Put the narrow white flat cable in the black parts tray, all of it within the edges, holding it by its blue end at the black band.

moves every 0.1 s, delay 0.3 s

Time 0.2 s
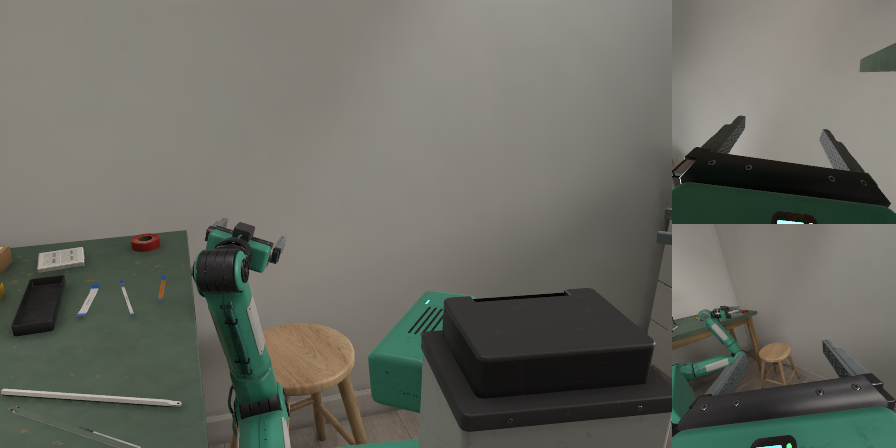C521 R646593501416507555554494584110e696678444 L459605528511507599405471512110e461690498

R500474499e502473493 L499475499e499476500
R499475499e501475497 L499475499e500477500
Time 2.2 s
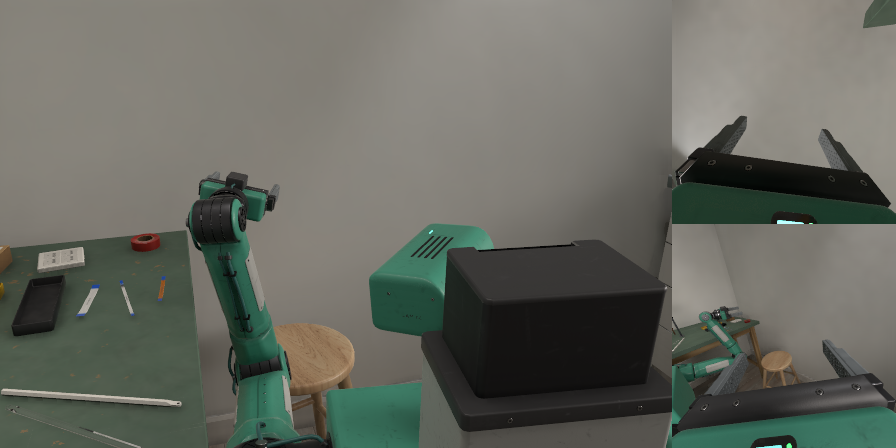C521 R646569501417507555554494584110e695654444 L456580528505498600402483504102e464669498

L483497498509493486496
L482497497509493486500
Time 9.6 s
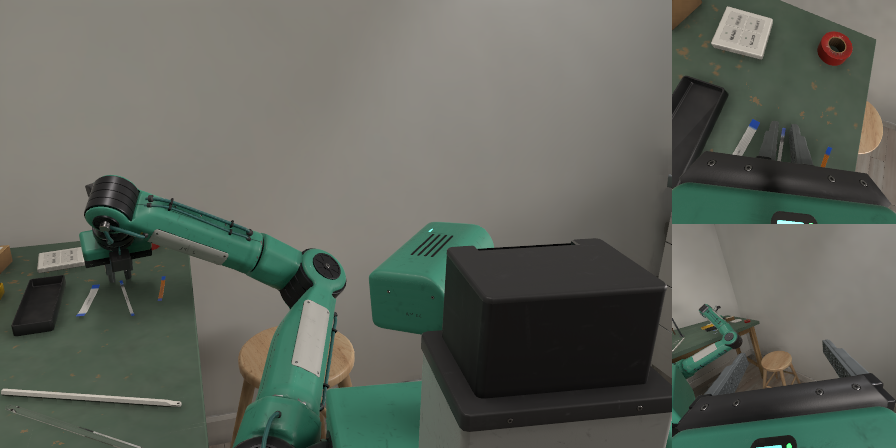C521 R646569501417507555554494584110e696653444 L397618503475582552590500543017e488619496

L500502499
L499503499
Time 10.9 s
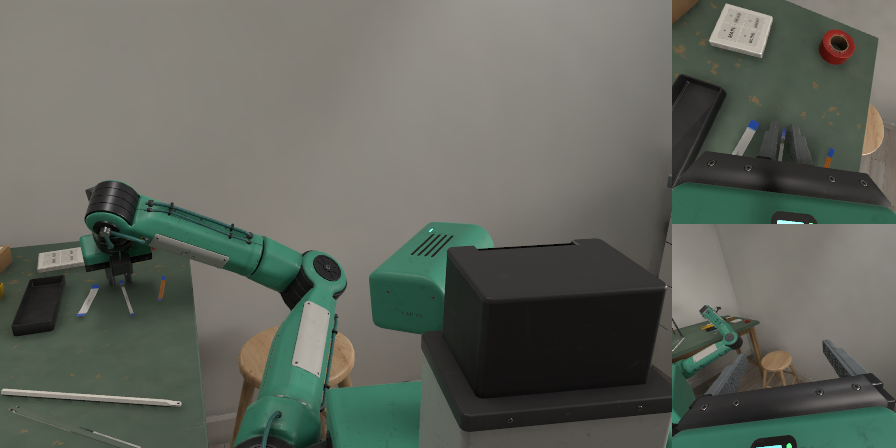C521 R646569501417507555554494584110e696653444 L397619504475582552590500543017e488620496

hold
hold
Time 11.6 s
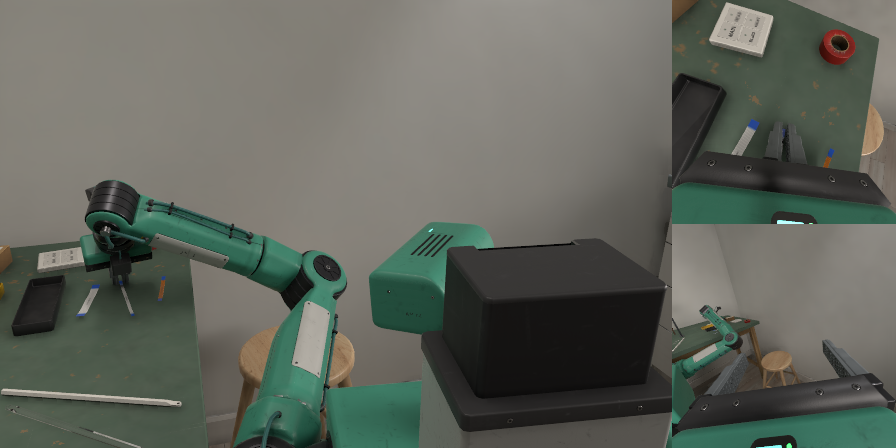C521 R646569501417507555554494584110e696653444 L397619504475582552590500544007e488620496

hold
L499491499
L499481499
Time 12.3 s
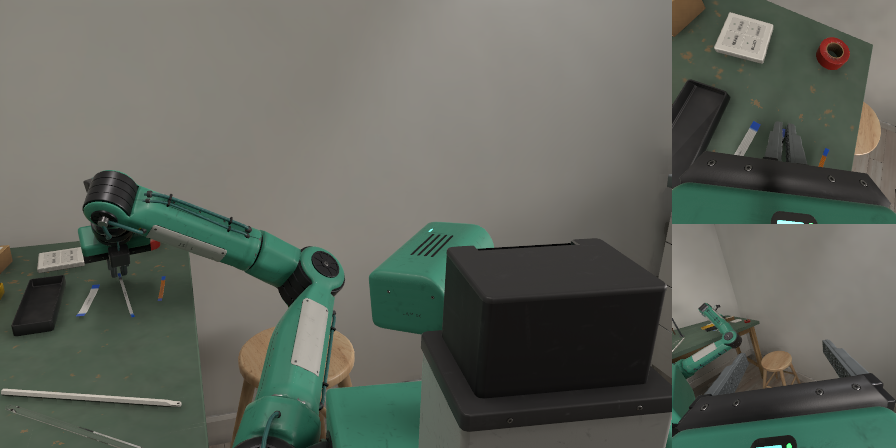C521 R646569501417507555554494584110e696653444 L397614504475582551590500544007e487617495

L474468488500504503500e483463482
L463482482501505505500e477467482
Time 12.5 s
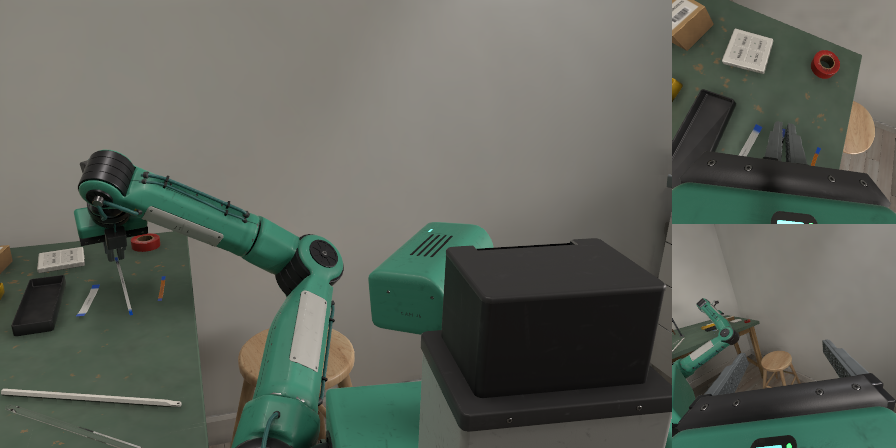C521 R646569501417507555554494584110e696653444 L397605504475582551590500544007e487610493

L458494480501506505500e474473484
L459498480500506505500e475475482
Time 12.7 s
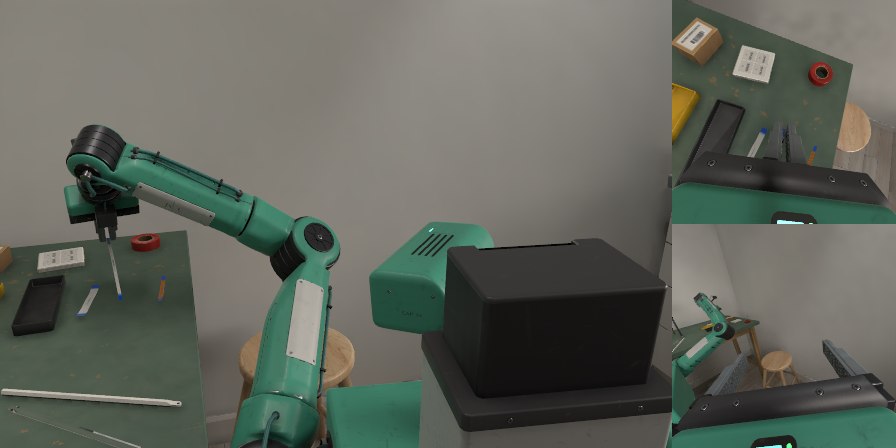C521 R646569501416507555554494584110e696654444 L392594501475582552591502541007e483597486

L465501483500505504500e478482486
L474500487501503504500e481490492
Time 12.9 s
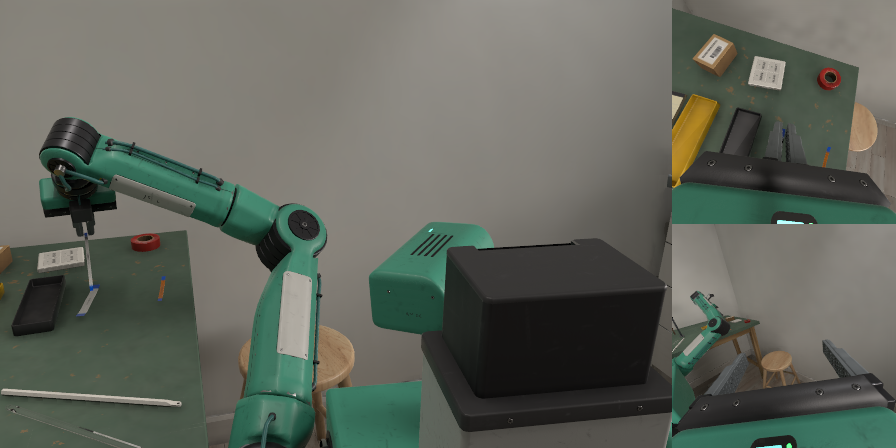C521 R646569501416507555554494584110e696653444 L385593498474581553592504538007e480593484

L483501492500502503500
L491500495
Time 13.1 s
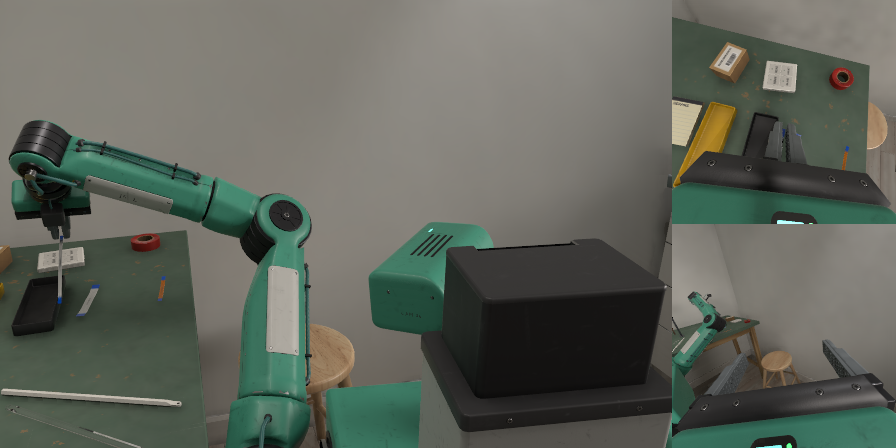C521 R646569501417507555554494584110e696654444 L376593494474580554594508534007e474587480

hold
hold
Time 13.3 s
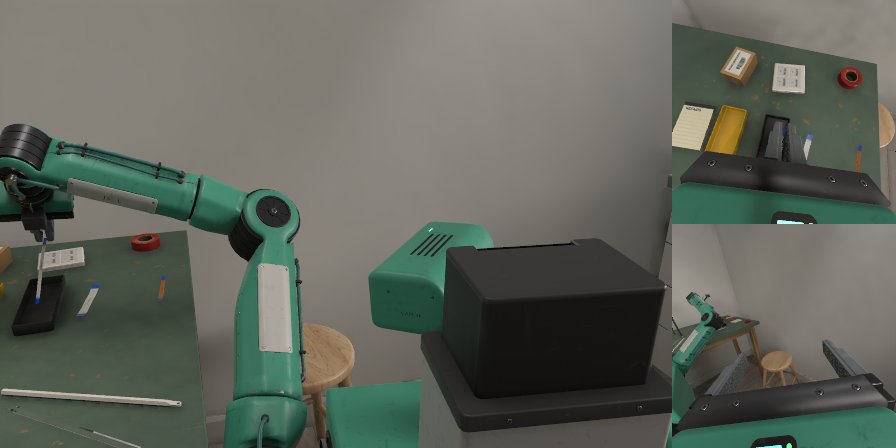C521 R646569501417507555554494584110e695654444 L371593492473579555594510532007e470585478

L499500499
hold
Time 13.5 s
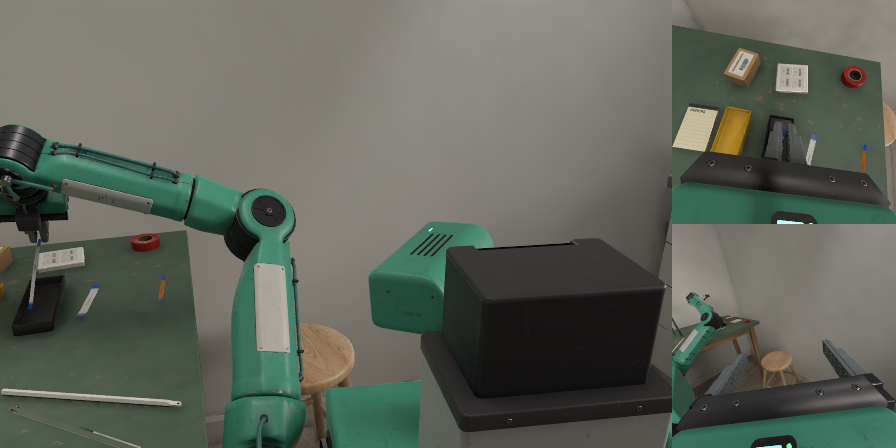C521 R646569501416507555554494584110e695654444 L370593491473580554595510531007e468585478

hold
hold
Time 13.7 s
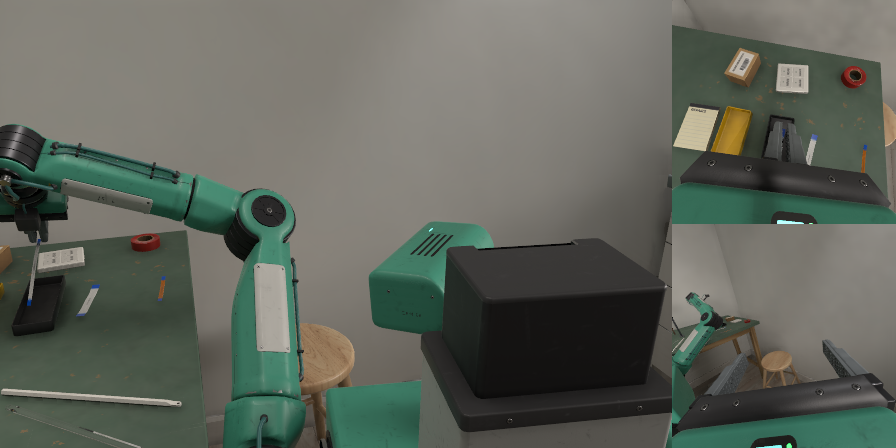C521 R646569501416507555554494584110e695654444 L370593491473579554594511531007e468584478

hold
hold
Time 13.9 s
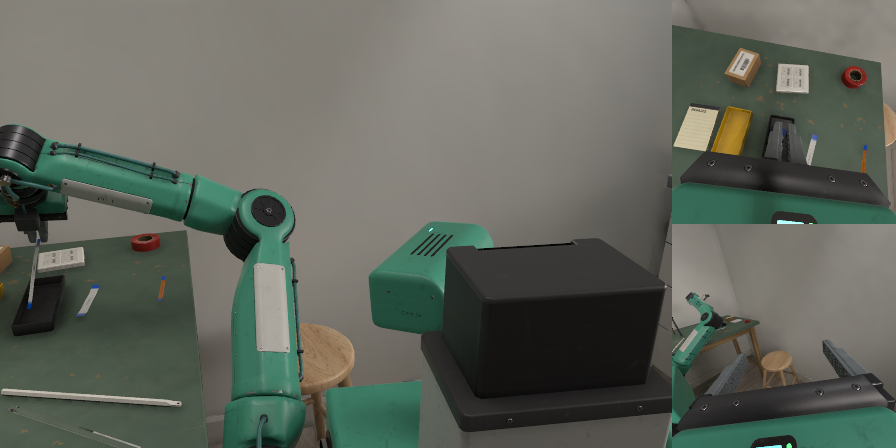C521 R646569501416507555554494584110e695654444 L370593491473579554594511531007e468585478

hold
hold
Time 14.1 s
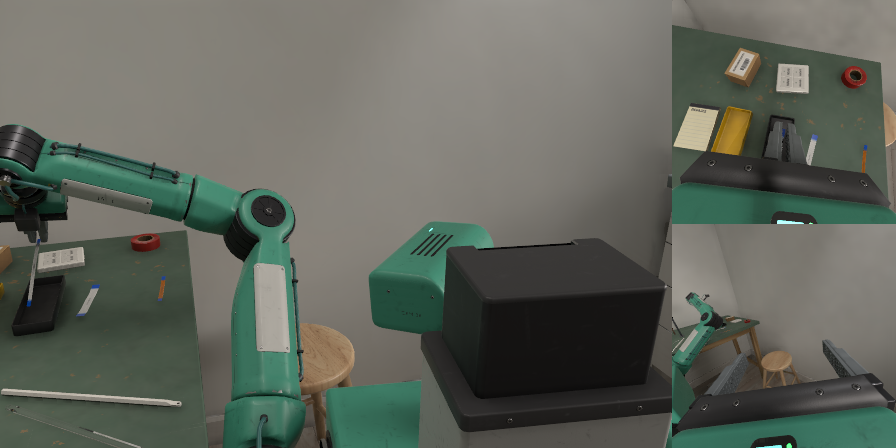C521 R646569501416507555554494584110e695654444 L370593491473579554594511531007e468585478

L498507501501500499500
L497514502501500498500
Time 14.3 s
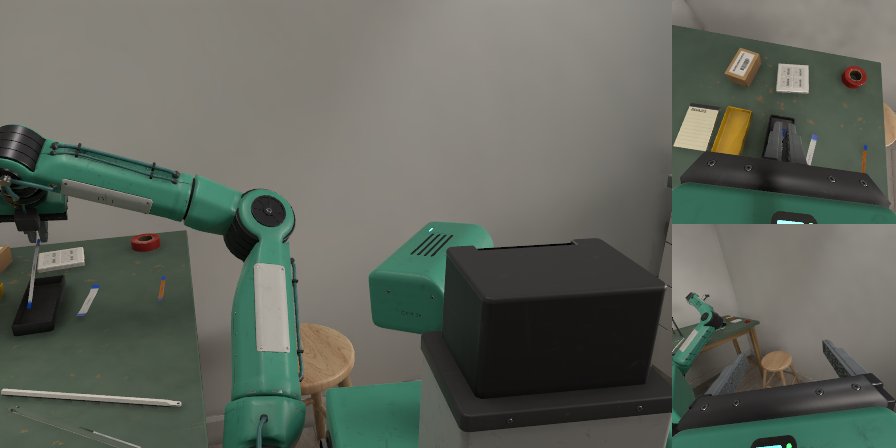C521 R646569501416507555554494584110e695654444 L370593491473579554594511531007e468585478

L496522503501500497500
L496526504501500497500
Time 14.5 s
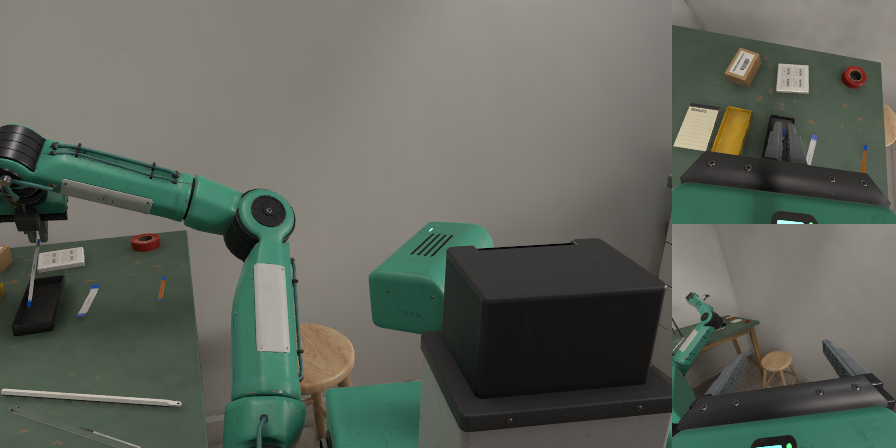C521 R646569501417507555554494584110e695654444 L370594491474579555594510531007e468585478

L496529504501500497500
L496528505501500497500e498509506
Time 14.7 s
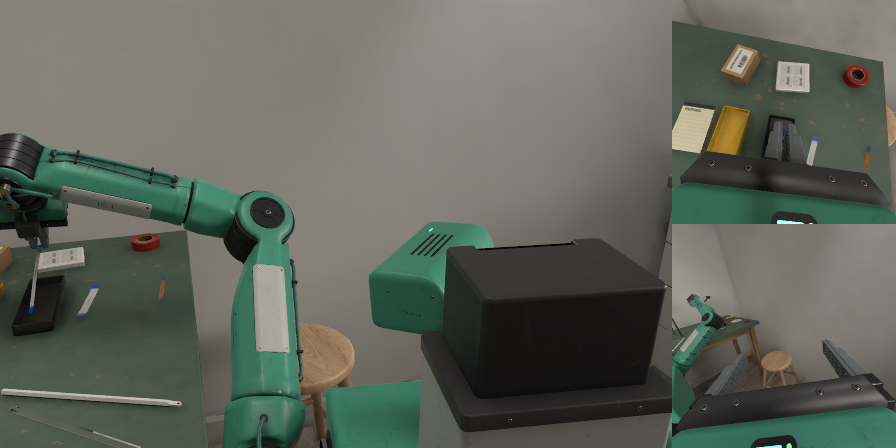C521 R646569501417507555554494584110e695654444 L369597492475579555595508531007e467586479

L495528504501500497500e497508505
L496526504501500497500
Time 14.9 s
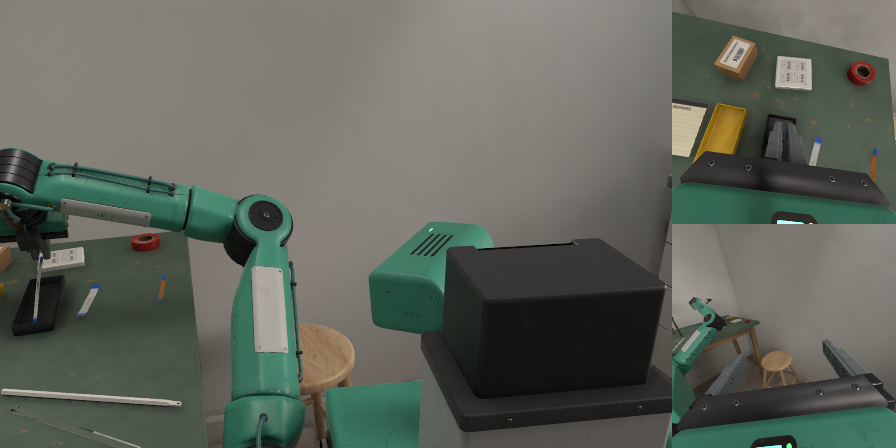C521 R646569501417507555554494584110e695654444 L368605493477580556595505531007e466589481

L497521503501500497500
L498514502501500498507
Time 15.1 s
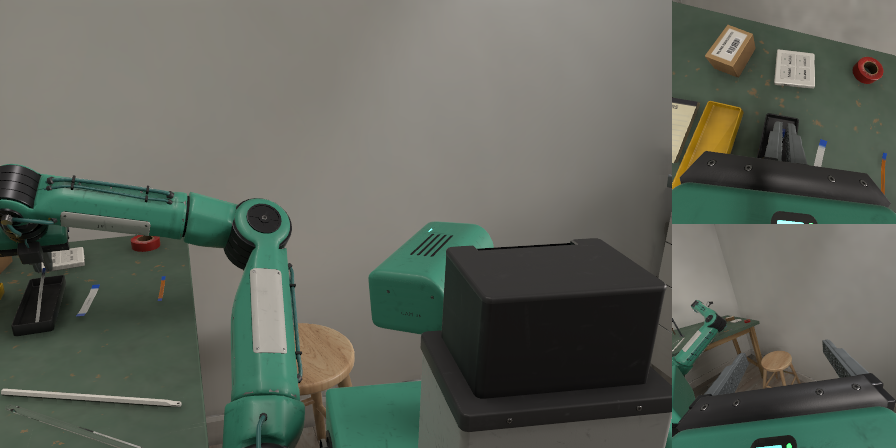C521 R646569501417507555554494584110e696654444 L367611494479580557595503531007e466591482

L498507500
hold
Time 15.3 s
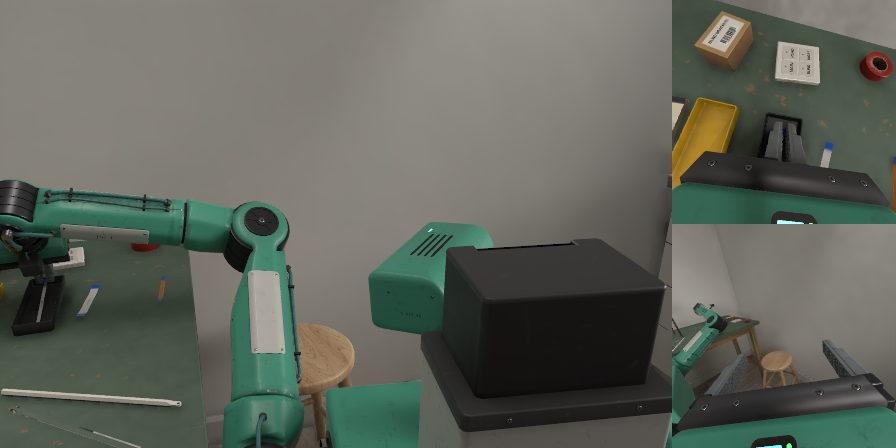C521 R646569501417507555554494584110e696654444 L367615495480580557595501531007e465592483

hold
hold
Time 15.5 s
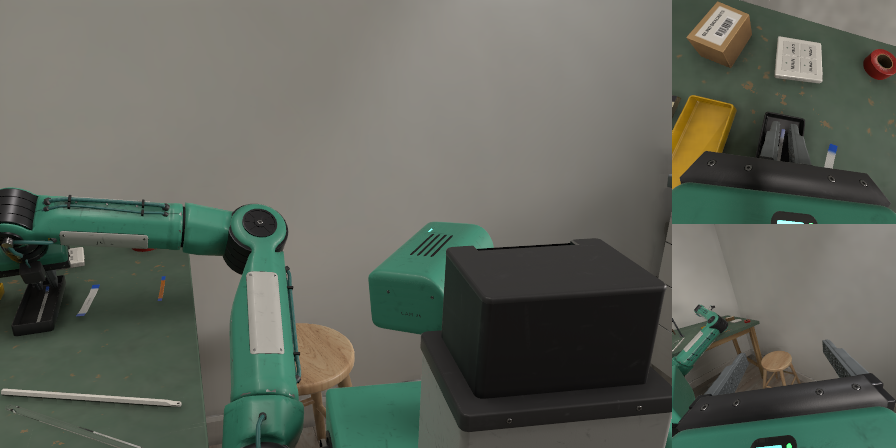C521 R646569501417507555554494584110e696654444 L366618496481580557595500531014e465593484

hold
L500491497
L502481494500500500513
L507472485500500502500
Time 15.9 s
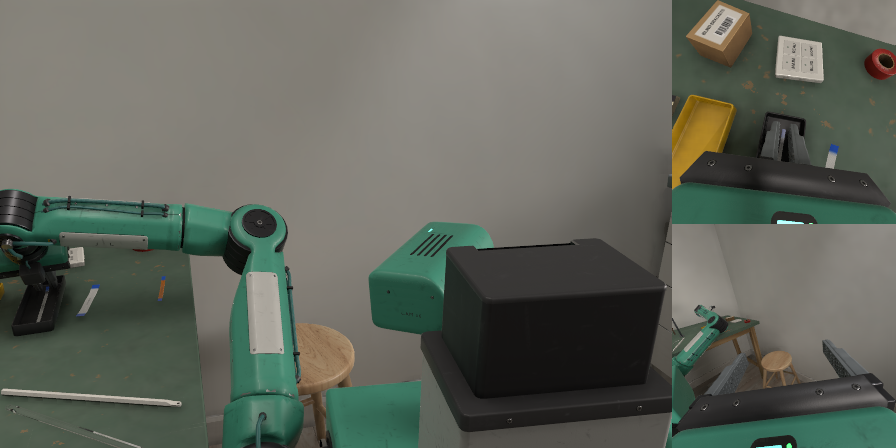C521 R646569501417507555554494584110e696654444 L366618496481580557595500531014e464593484

L511467478499500503527
L513465472498500505500e512484489
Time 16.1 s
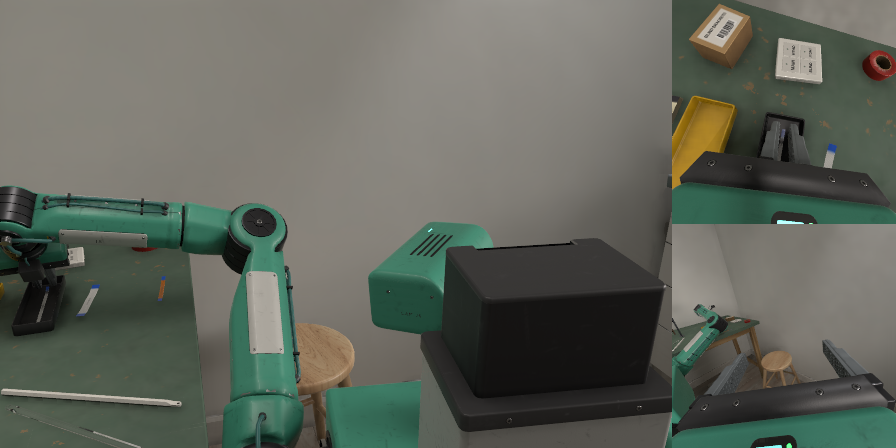C521 R646569501416507555554494584110e696654444 L366615495481580557595500531014e464593483

L515467469498500506512e514484489
L513473471498500505500e512488491
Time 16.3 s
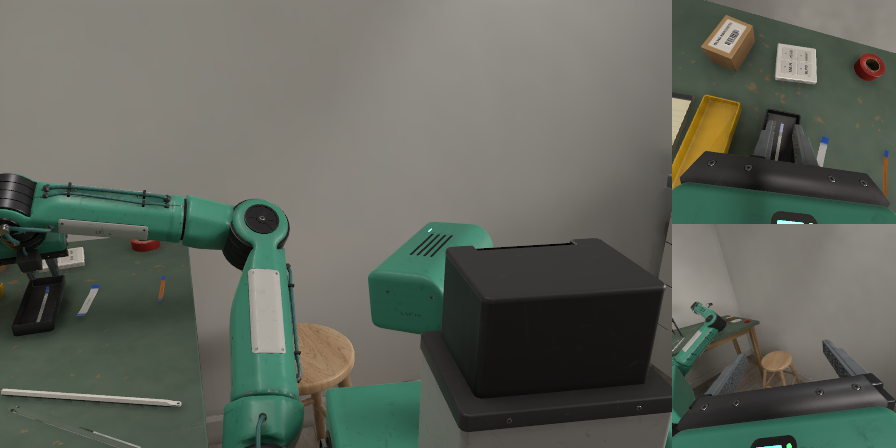C521 R646569501417507555554494584110e696654444 L368609491480579557595502531036e465590482

L509480478499500504500
L505488486499500502500
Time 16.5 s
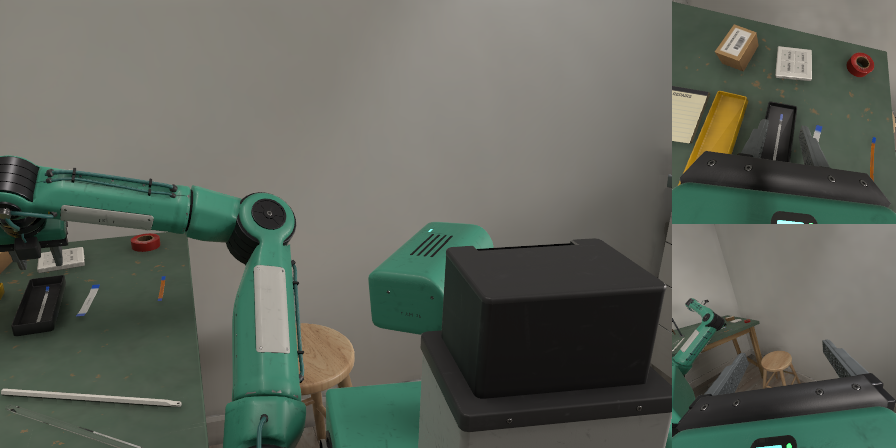C521 R646569501417507555554494584110e696653444 L373599483475579556595508531058e470585478

L503493492499500501500
hold
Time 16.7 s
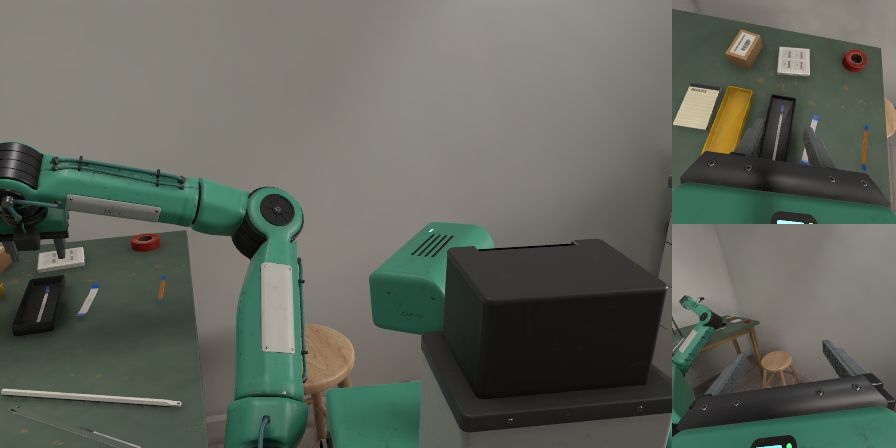C521 R646569501417507555554494584110e696653444 L375595478473579555594511531058e472583477

L500500499500500500503
L499500499
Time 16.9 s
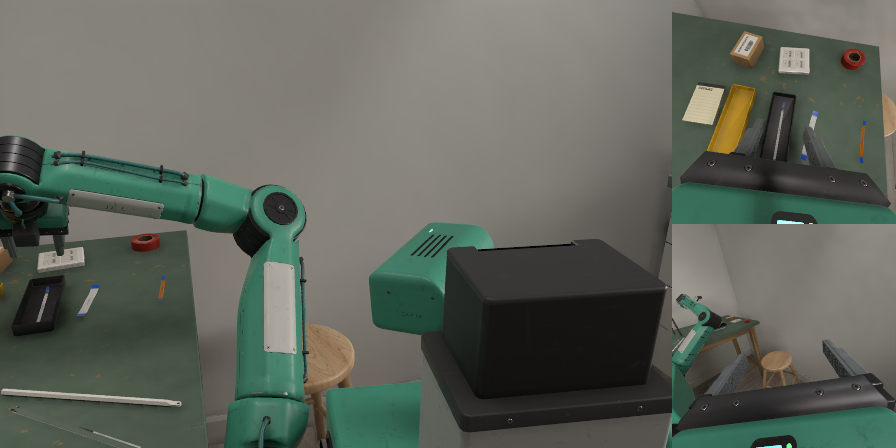C521 R646569501417507555554494584110e696653444 L376593477472579554594512531058e472582476

hold
hold
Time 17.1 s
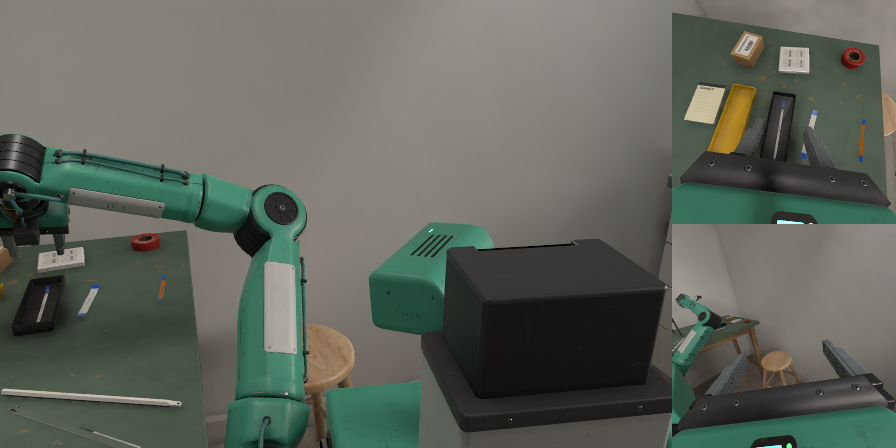C521 R646569501417507555554494584110e696653444 L376593477472579554594512531061e472582476

hold
hold
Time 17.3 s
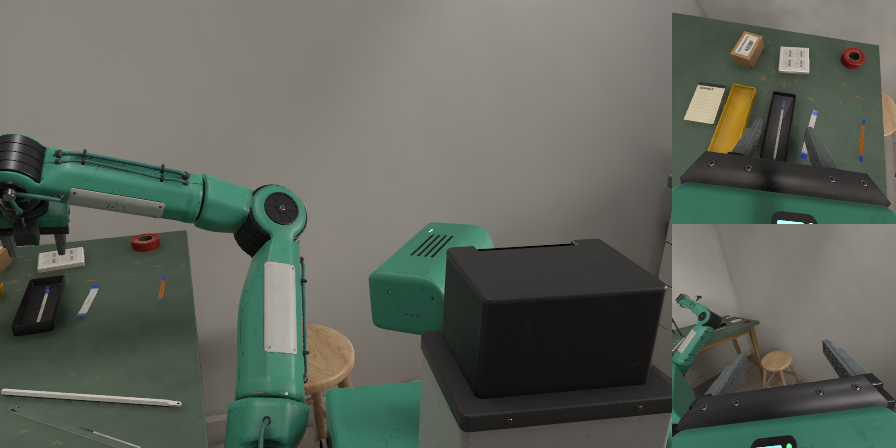C521 R646569501417507555554494584110e696653444 L376593477472579554594512531061e472582476

hold
hold
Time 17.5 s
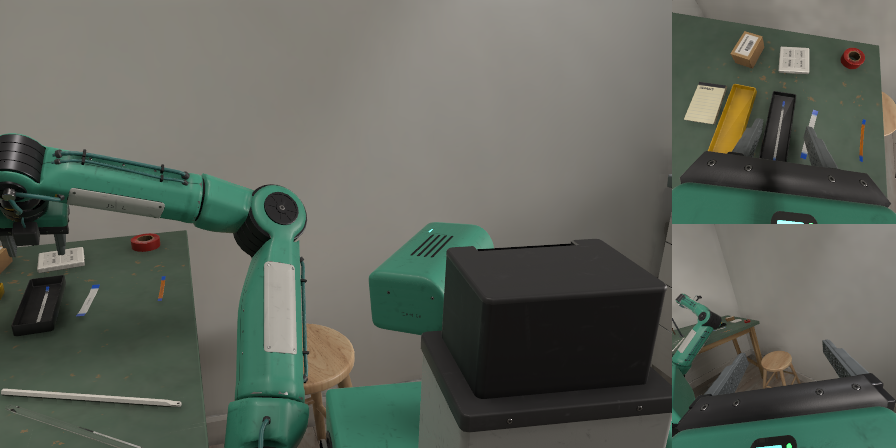C521 R646569501417507555554494584110e696653444 L376593477472579554594512531061e472582476

hold
hold
